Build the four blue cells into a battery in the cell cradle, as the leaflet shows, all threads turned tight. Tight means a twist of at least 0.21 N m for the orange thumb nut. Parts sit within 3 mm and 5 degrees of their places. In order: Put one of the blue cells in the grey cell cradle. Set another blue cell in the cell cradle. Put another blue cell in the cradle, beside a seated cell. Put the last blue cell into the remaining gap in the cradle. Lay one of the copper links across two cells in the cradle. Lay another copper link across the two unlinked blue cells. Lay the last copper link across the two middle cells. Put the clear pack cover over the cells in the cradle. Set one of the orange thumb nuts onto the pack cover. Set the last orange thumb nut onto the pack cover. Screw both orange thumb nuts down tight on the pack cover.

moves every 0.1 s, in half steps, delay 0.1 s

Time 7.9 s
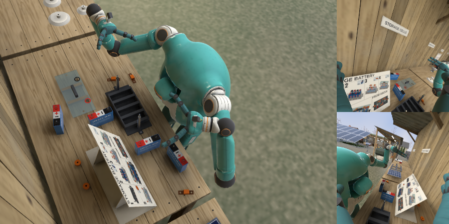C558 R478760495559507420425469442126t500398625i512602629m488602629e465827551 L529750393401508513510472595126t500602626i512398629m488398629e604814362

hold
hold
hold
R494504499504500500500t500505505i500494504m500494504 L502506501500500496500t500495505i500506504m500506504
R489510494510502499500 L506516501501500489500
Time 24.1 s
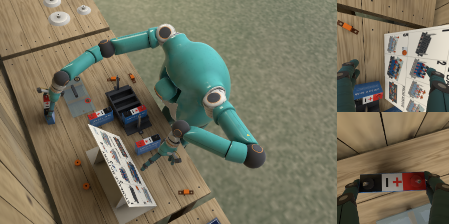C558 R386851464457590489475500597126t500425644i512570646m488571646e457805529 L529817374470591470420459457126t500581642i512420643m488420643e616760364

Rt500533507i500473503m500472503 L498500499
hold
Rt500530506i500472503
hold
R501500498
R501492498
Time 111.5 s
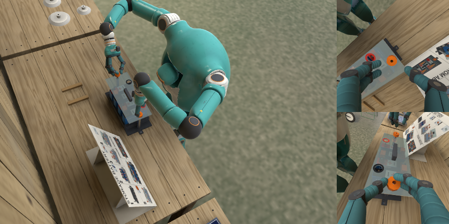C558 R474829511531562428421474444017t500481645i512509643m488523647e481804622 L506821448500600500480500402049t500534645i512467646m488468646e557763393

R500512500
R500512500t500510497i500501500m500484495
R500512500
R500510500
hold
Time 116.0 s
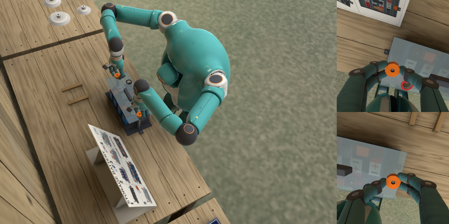C558 R473834509501600500438500579021t500480645i512517646m488518646e457788581 L506834449500600500439500580022t500521645i512481646m488482646e555775392

R503498502503618499500 L500500500500608500500
R503498502501620498500 L500500500500606500500
R503500502501618498500 L500500500500606500500
R505500503500618500500 L500500500500608500500
R506498501500618500500 L499500502500606500500
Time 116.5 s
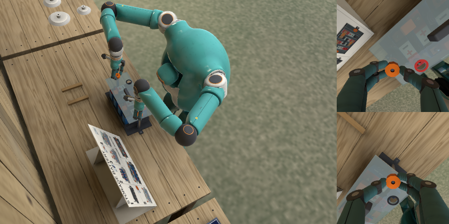C558 R472834509501600500541499591021t500480645i512517646m488518646e457786582 L506834449500600500533500594022t500521645i512481646m488482646e554776392

R504500500501618498500 L499500502500606500500e497502501
R505500498501618498500 L499500502499608502500
R505498498501618498500 L499500502499608502500
R505500498500618500500 L499500502500608500500
R505500498500618500500 L499500502500608500500
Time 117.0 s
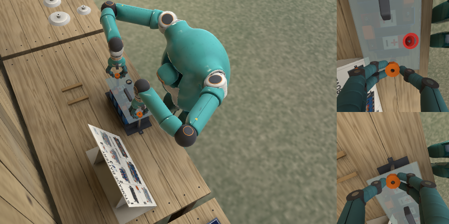C558 R473834510501600501600499506021t500479645i512517646m488518646e457785582 L506834449500600500597500525022t500521645i512481646m488482646e554778392

R504498497498616499500 L499500502500606500500
R504500497499616497500e500490500 L499500502500606500500e499500502
R504500497501610498500 L499500502500600500500
R502498496500570500500 L499500502500564500500
R502500496500526500500 L501500503500524500500
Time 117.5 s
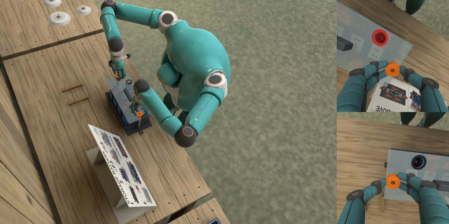C558 R473834510501600501557500418021t500479645i512517646m488518646e457783582 L506834449500600500578500438021t500521645i512481646m488483646e554779392

hold
hold
R502498496498494499500t500514495i500492497m500491497 L499500502500494500500t500485495i500511496m500509497
R502498496498488499500t500505499i500497499m500497499 L499500502500488500500t500495498i500504499m500503499
R504500497498484499500t500499500i500501500m500501500 L501500503500484500500t500501500i500499500m500499500
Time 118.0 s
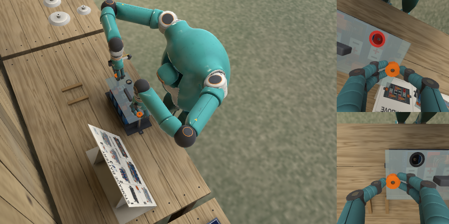C558 R473834509501600501554500416021t500479645i512517646m488518646e457783582 L506834449500600500577499436022t500521645i512481646m488482646e554780392

R504500497500474500500t500498500i500502500m500502500 L501500503502476501500t500502500i500498500m500498500
R503500499500438500500t500497499i500504500m500504500 L499500502502440501500t500503500i500496500m500497500
R502500501500402500500t500497499i500505500m500505500 L499500502500404500500t500503500i500495500m500496500
R500500500498384499500t500497500i500506501m500506501 L499500502500386500500t500504499i500495500m500494500
R500500500498382499500t500497500i500505500 L500500500502382501500t500503500i500496500e503488499
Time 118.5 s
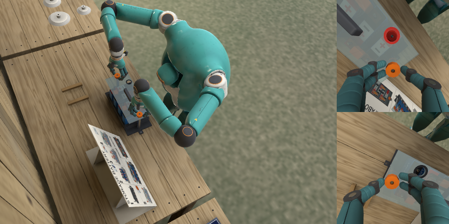C558 R473834509501600501590499457031t500474645i512521646m488522646e457784582 L506834449500600500599500484031t500525646i512477646m488478646e554779392

R499500502499382502500i500504501 L501500498502382501500
R499500502499382502500t500499500 L501500498500382500500m500498500
R499500502500380500500m500501500 L500500500500380500500
R499500502500382500500t500501500 L500500500500382500500
R497500501499382502500 L500500500502382501500
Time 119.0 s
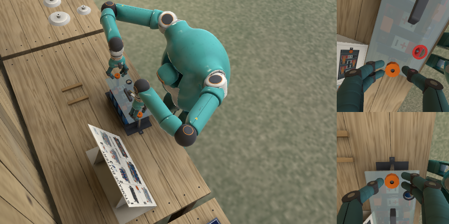C558 R473834510501600501580499560037t500472645i512526647m488526647e457786582 L506834449500600500559500581037t500528646i512474646m488474646e554777392

R498498499499380502500e502498501 L500500500502380501500e504488500
R500498500500380500500 L500500500500380500500
R500500500500382500500 L501498498500382500500
R500502500500382500500 L500502500502382501500
R498500499500380500500 L500500500502382501500
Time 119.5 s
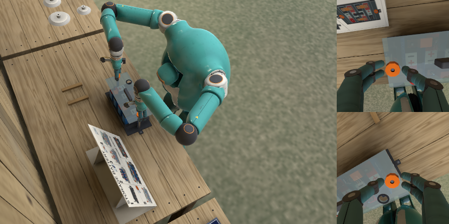C558 R473834510501600501484500599036t500472645i512526647m488526647e457787582 L506834449500600500456500590037t500528646i512474646m488474646e555775392

R498500499500380500500 L500500500500380500500e500488500
R501500498498382499500 L500500500501380498500
R501500498497382501500 L500498500500380500500
R500498500497382501500 L500498500500382500500
R500500500500380500500 L500500500502382501500e502488501
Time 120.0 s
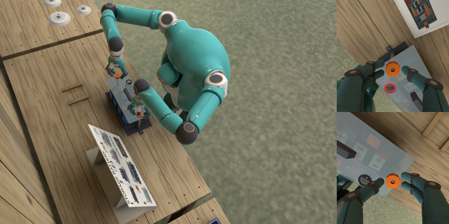C558 R473834509501600500405501531036t500472645i512526647m488526647e457788581 L506834449500600500400500502037t500528646i512474646m488474646e555773392

R500500500500380500500 L500502500502382501500
R501500498500382500500e500498500 L500500500500382500500
R500498500499382502500 L500500500501382498500
R500498500499382502500 L500500500502382501500
R500502500500382500500 L500500500502382501500
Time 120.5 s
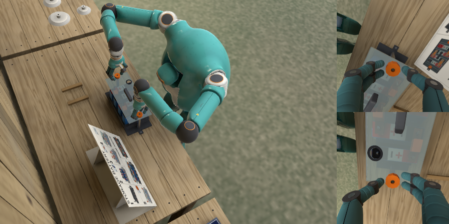C558 R473833509501600500429500429036t500472645i512526647m488526647e457789581 L506834449500600500452500412037t500528646i512474646m488474646e555771392

R500500500500382500500 L500498500500382500500
R499500502500390500500 L500500500500390500500e499486502
R500500500500430500500 L500500500500430500500
R500500500500472500500 L500500500500472500500
hold
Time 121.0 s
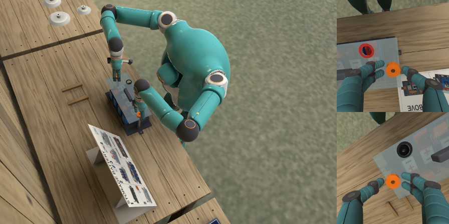C558 R473833509501600500507500400036t500472645i512526647m488526647e457790581 L506834449500600500535500406037t500528646i512474646m488474646e555769393

hold
R500500500501506498500t500503500i500495500m500496500 L500500500500506500500t500496500i500504500m500503500
R500500500501512498500t500510500m500490500 L500500500500512500500t500491500i500507500m500507500
R500500500500516500500i500495500m500495500 L500500500500516500500t500495499i500504500m500503500
R500500500500524500500t500504500i500495500m500495500 L500500500500524500500t500499500i500502500m500502500
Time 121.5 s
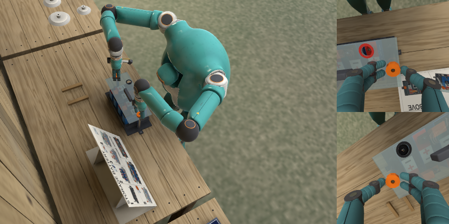C558 R473833509502600501502501400027t500477645i512522647m488521647e457790581 L506834449500600500530500405029t500524646i512478646m488477646e555769393

R500500500500558500500t500498500i500495500m500499500 L499500502500558500500i500505500m500504500
R501502498500596500500t500504499i500498499m500497499 L499500502500596500500
R500502500500616500500t500512496i500494497m500492497 L500500500500614500500m500504500
R500500500500620500500t500514496m500491497 L500502500498618499500t500497499i500501500m500501500e500506500
R500500500500620500500t500514495i500493498m500491497 L500500500498620499500t500490497i500506498m500505498
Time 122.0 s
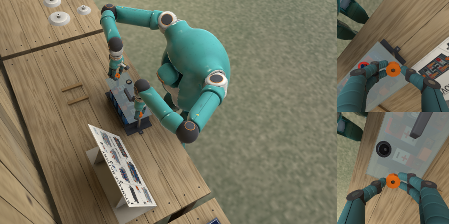C558 R473834509501600500435501424022t500479645i512519646m488519646e457790581 L506834449500600500460500409026t500524646i512482647m488481646e555771392

R498500499500620500500t500514495i500492498m500490497 L500500500500620500500t500482494i500511496m500510496
R498500499500618500500m500489497 L500502500500618500500t500483494i500514495m500511496
R497500501502618501500t500515494i500490497m500489496e499490502 L502500501498618499500t500488496i500511496m500507498
R499500502501620498500t500517493i500489496m500487495 L502500501498620499500
R499500502501620498500t500519492 L502500501500620500500m500506498
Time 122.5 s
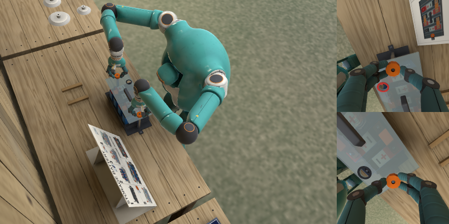C558 R473834509500600500403500523021t500480645i512518646m488518646e457788581 L506834449500600500400500494022t500522645i512482647m488484645e555773392

R499500502500620500500i500488496m500486495 L502500501500620500500e501502498
R499500502502618501500 L500500500498618499500t500487496i500512496m500507498
R501500503502618501500t500519492 L500500500498618499500t500485494i500514495m500508497
R501500503501620498500 L500500500500618500500t500487495i500512495
R502500501501620498500 L500500500500620500500t500488496i500511496m500506498
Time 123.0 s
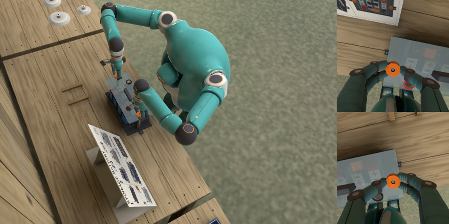C558 R473834509500600500476500597021t500480645i512518646m488518646e457787581 L506834449501600500449500586022t500521645i512482647m488483645e554775392

R502500501501620498500 L500500500499620502500
R502500501500620500500e500488500 L500500500500618500500i500512496e501502498
R502500501500618500500 L500500500500618500500
R502500501501618498500 L500500500500620500500
R502500501501618498500 L500500500500620500500
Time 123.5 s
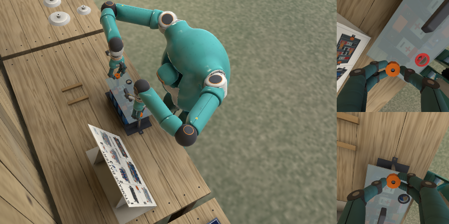C558 R472834509500600500575500566021t500480645i512518646m488518646e457786581 L506834449500600500553500585022t500521645i512481647m488483645e555777392

R502500501501618498500 L500500500498618499500
R503500499500620500500 L500500500499618502500e499502502
R503500499500620500500 L500500500500618500500
R503500499501620498500 L500500500500620500500
R501500498501620498500 L501502503498620499500
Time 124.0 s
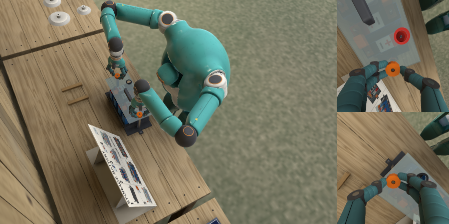C558 R472834510501600501593500463021t500480645i512518646m488518646e457785582 L506834449500600500600500493022t500521645i512481647m488483646e555778392

R501500498500610500500 L501500503499610502500
R501498498500570500500 L502500501500570500500i500513495m500507498
R501498498500526500500 L502500501500528500500t500486495i500514495m500509497
Lt500484494i500516494m500510497
Lt500483493m500511496
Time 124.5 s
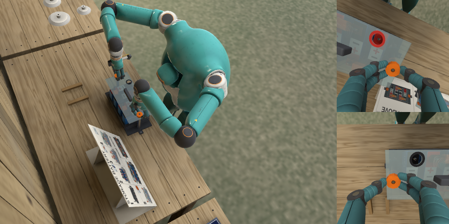C558 R473834510501600501552500415021t500480645i512518646m488518646e457784582 L506834449500600500575500434022t500521645i512482646m488483646e554780392

Rt500515494i500491497m500490496 Lt500487495i500512495m500508497
R501500498500496500500t500505498i500497499m500496499 L502500501500494500500t500496499i500504499m500503499
R501500498500490500500t500499500i500501500m500501500 L502500501500488500500t500501500i500499500m500499500
R501500498500484500500t500498500i500502500m500502500 L502500501501484498500t500502500i500498500m500498500
R500500500500476500500t500497500i500504500m500504500 L502502501501474498500t500503500i500497500m500497500
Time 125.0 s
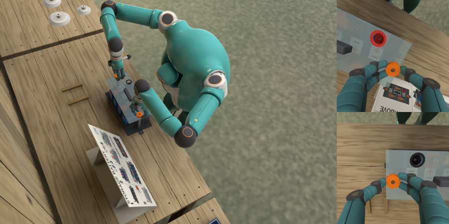C558 R473834509501600501556500417024t500478645i512519646m488519646e457784582 L506834449500600500578500438024t500523645i512480647m488482646e554780392

R500500500498440499500t500497500i500505500m500505500 L500502500500440500500t500504500i500496500m500496500e502490501
R500500500498404499500t500495500i500506500m500507500 L500500500500404500500t500505500i500494500m500493500
R500498500499386502500m500505500 L500498500502384501500t500503500m500494501
R500502500499382502500t500498500 L500500500502382501500t500501500
R500500500500382500500 L501500498500382500500
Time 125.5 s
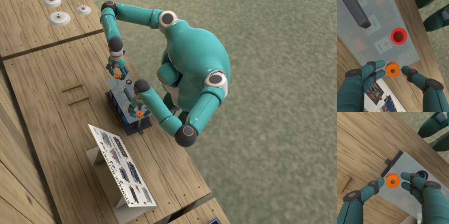C558 R473834509501600501597499477036t500472646i512525646m488526646e457785581 L506834449500600500600500507036t500528645i512474647m488475646e554779392

R500500500500382500500e498498499 L500500500500382500500e500488500
R500500500500380500500 L500500500500380500500
R500500500500380500500 L500498500500380500500
R500498500500382500500 L500498500502382501500
R500500500497382501500 L500500500502382501500
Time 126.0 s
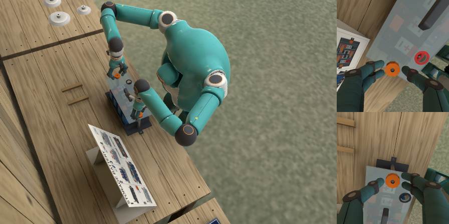C558 R473834509501600501565499576037t500472646i512526646m488527646e457786581 L506834449500600500540500592037t500528645i512474647m488474647e554777392

R500500500497382501500 L500500500500382500500
R499500502500382500500 L500500500500382500500e499488502
R499500502500382500500 L499500502500382500500
R500500500500382500500 L500500500502382501500
R500500500499382502500 L500500500502382501500
